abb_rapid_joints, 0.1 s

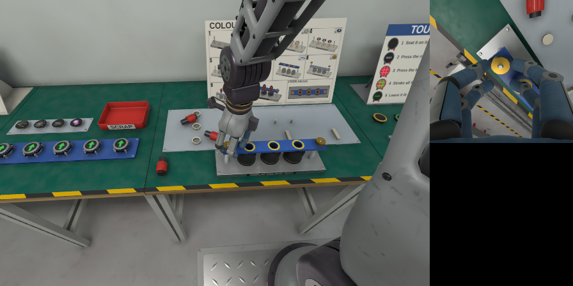R joints -17 14 136 1 30 55, 639 109 105, 1 1 -100, 78 -63 0, 30, tips 18 -23 147, 18 23 147, -18 20 146, -18 -20 146. Torso joints 384. Base. Head -4 51. Camera 297 185 546, 63 -4 -78, -7 -100 0
MoveAbsJ [-17.1,13.8,136.3,0.7,29.5,55.3], vmax, fine, tool0;
g_MoveTo 30.4;
Set_thumb [18.2,-23.4,146.7];
Set_index [18.4,23.0,146.7];
Set_middle [-18.4,20.4,146.0];
Set_ring [-18.4,-20.3,145.9];
Set_torso [384.1];
Set_base [0.0,0.0,0.0];
Set_head [-3.8,50.8];

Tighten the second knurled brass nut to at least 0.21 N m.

MoveAbsJ [-16.5,14.4,135.1,0.1,30.3,27.2], vmax, fine, tool0;
Set_thumb [18.2,-23.3,146.8];
Set_index [18.4,22.8,146.7];
Set_middle [-18.4,22.6,146.7];
Set_ring [-18.4,-22.6,146.4];
